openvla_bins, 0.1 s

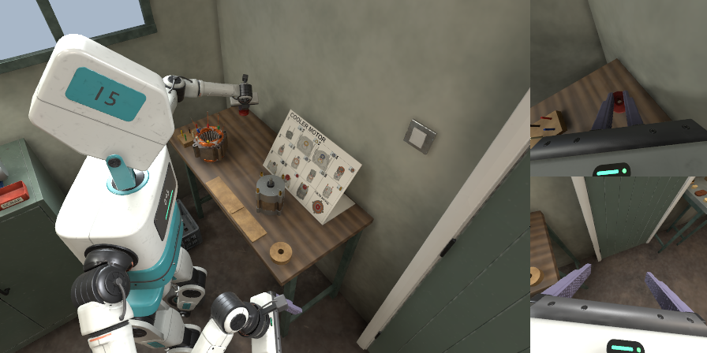R 86 405 810, 61 51 61, 6 73 -68, 128. L -109 -350 1641, -9 4 100, 99 -11 9, 22. Camera 1891, 0 -68 -73

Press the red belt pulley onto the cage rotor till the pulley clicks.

128 128 128 128 128 128 255 132 133 111 128 135 136 0
